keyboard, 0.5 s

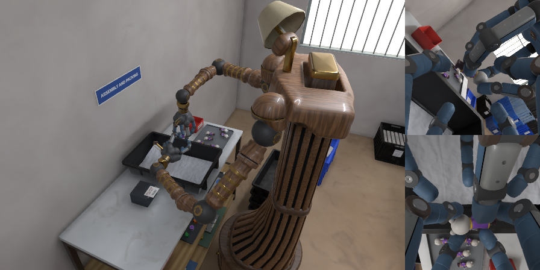R -114 1029 1444, 0 100 1, -38 -1 93, 39, tips 0 -32 179, 25 -2 177, 1 27 178, -31 2 179. L -137 1040 1393, 39 0 92, -14 -99 6, 90, tips 0 55 179, 54 0 179, 0 -55 179, -55 0 179. Base. Camera 2067, 0 58 82, 100 0 0

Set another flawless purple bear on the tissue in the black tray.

R> x15 L> d17 w39 k1 l3
